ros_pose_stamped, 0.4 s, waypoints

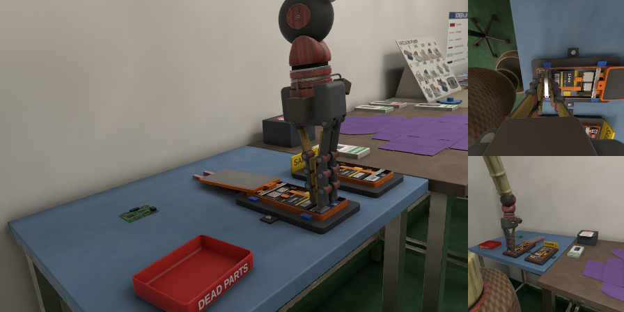R 317 330 846, -8 -3 -100, 92 38 -9, 11. Base. Camera -174 650 1088, 91 -32 -28, -35 -93 -8
pose: {position: {x: 0.3174, y: 0.3296, z: 0.8464}, orientation: {x: -0.556, y: -0.830, z: 0.034, w: 0.027}}
gripper: {position: 0.0107}
base: {forward: 0.0000, left: 0.0000, turn_left: 0.000}

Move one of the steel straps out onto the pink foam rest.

pose: {position: {x: 0.3177, y: 0.3291, z: 0.8383}, orientation: {x: -0.557, y: -0.830, z: 0.035, w: 0.023}}
base: {forward: -0.0001, left: 0.0001, turn_left: 0.000}
